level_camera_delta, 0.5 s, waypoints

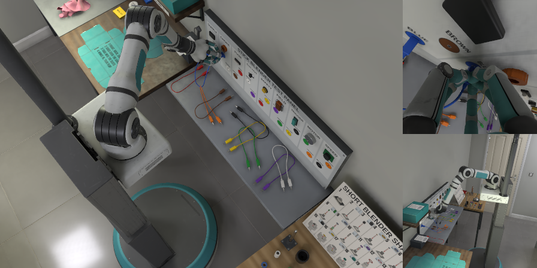R -32 1482 1161, 74 65 17, 33 -14 -93, 5, tips 0 -9 141, 5 -1 139, 5 8 141, -3 13 143, -11 -9 143. Base. Camera 1692, -6 89 45, 100 7 0

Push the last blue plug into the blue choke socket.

R508500505500500500527t500525478i469510466m478470462r520464457l537521457 B500500500
